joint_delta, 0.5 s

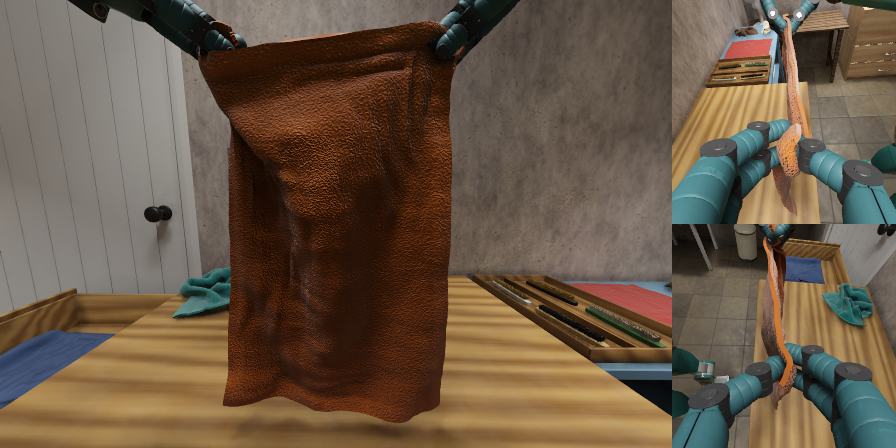R joints 76 59 -20 105 111 -88 64, 423 -102 1230, 11 70 -70, 99 0 16, 0, tips 0 -7 145, 12 5 147, -12 6 148. L joints 67 59 -15 107 115 -81 59, 424 101 1224, 8 -82 -56, -99 1 -16, 0, tips 0 9 145, 12 -2 146, -12 -1 147. Torso joints 485. Base. Head 0 9. Camera 201 0 1101, 99 0 -15, 0 -100 0

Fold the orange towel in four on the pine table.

R453487486495471522460500t500528483i500480488m500476486 L457487484497472512461500t500474485i500521487m500521487
